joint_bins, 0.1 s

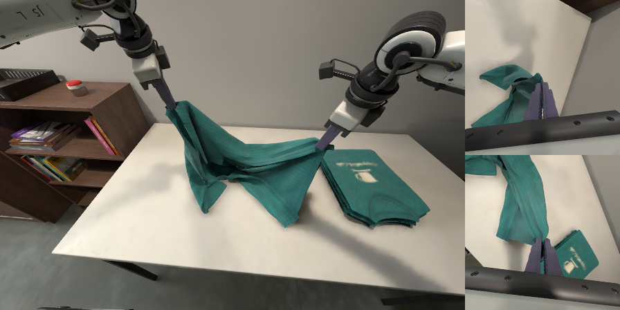R joints 106 49 -91 106 -92 90 6, 513 -230 283, 30 -3 -95, 73 -64 25, 7. L joints 116 40 -99 85 -86 84 -25, 594 231 347, 37 0 -93, 87 36 35, 4. Torso joints 400. Base. Camera 152 6 572, 71 5 -70, 7 -100 0

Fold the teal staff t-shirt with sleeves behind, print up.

132 128 130 122 128 130 112 16 131 131 127 125 129 128 116 2 129 128 128 128
